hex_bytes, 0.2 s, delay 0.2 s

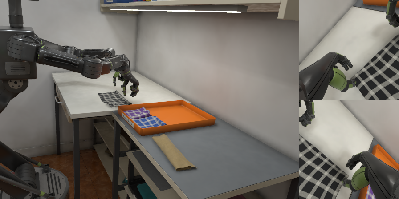R -94 453 1496, -14 99 -10, 83 17 52, 34, tips 15 22 124, 23 72 125, 7 72 126, -10 40 66, -21 39 59. L -179 455 1703, -17 98 -6, -95 -18 -24, 34, tips 15 -22 124, 24 -71 125, 6 -71 125, -10 -40 66, -22 -39 59. Base. Camera 1318, 2 30 95, 100 -7 0

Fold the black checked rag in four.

8547437D57767C0682A4980080080080080080080080080080080080080080080085B82F7C588D7BD96AA4C800800800800800800800800800800800800800800800800800800
